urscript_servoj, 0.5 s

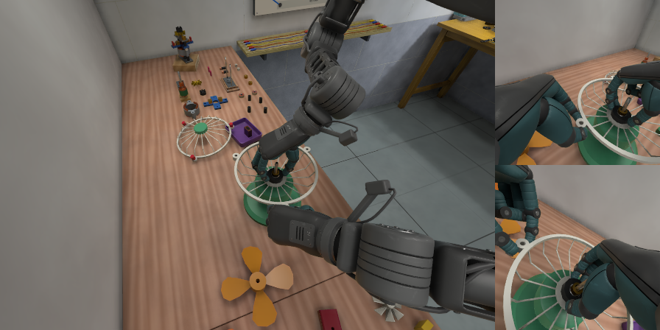R joints 12 14 -58 110 -17 -92 69, 396 -2 127, 0 1 -100, 98 -20 -1, 31, tips 14 23 124, 24 70 125, 6 69 125, -10 43 56. L joints 6 44 -34 107 74 -43 8, 422 104 146, -27 -58 -77, -91 42 0, 4, tips 15 -35 124, 15 -62 125, 7 -45 63, -10 -43 56. Torso joints 484. Base. Camera 568 296 560, -21 -61 -76, -94 34 -1
servoj([0.2058, 0.2428, -1.0203, 1.9243, -0.2980, -1.5988, 1.2101]) # right
rq_move(171) # right
set_thumb([0.014, 0.023, 0.124]) # right
set_index([0.024, 0.070, 0.125]) # right
set_middle([0.006, 0.069, 0.125]) # right
set_ring([-0.010, 0.043, 0.056]) # right
servoj([0.1104, 0.7658, -0.5947, 1.8652, 1.2902, -0.7532, 0.1482]) # left
rq_move(245) # left
set_thumb([0.015, -0.035, 0.124]) # left
set_index([0.015, -0.062, 0.125]) # left
set_middle([0.007, -0.045, 0.063]) # left
set_ring([-0.010, -0.043, 0.056]) # left
set_torso([0.484])
set_base([0.000, 0.000, 0.0000])

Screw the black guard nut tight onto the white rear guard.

servoj([0.1912, 0.0627, -0.9842, 1.7821, -0.4692, -1.8422, 1.4952]) # right
rq_move(211) # right
set_thumb([0.018, 0.052, 0.115]) # right
set_index([0.022, 0.055, 0.121]) # right
set_middle([0.005, 0.054, 0.120]) # right
servoj([0.1106, 0.7653, -0.5949, 1.8651, 1.2898, -0.7535, 0.1491]) # left
rq_move(255) # left
set_thumb([0.017, -0.041, 0.123]) # left
set_index([0.016, -0.055, 0.123]) # left
set_middle([0.007, -0.045, 0.064]) # left
set_base([0.000, 0.000, -0.0001])
